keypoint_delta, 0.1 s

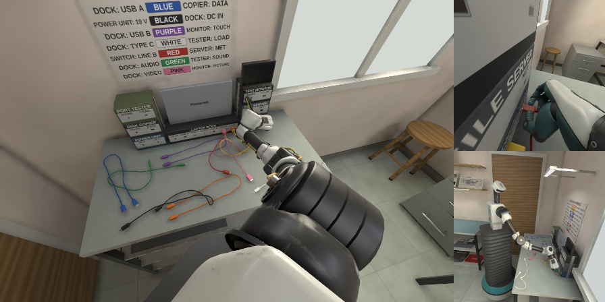R 187 661 729, -9 86 50, 97 -4 25, 3, tips 15 34 106, 18 59 109, 6 45 63, -10 43 56, -22 42 51. Base. Head -50 50. Camera 1493, 0 77 63, 100 -1 0

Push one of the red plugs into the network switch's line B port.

R495499508504499502495499500t506520488i505478484m500499500r500500500l500500500 B500500500 E501500
